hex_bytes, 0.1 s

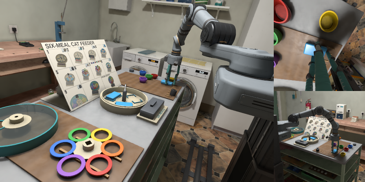R 294 374 1135, 0 100 0, 80 0 59, 56. Base. Camera 409, 5 39 92, 99 -13 0

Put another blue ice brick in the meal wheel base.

7BA72B7B97FE8068509AD800800800
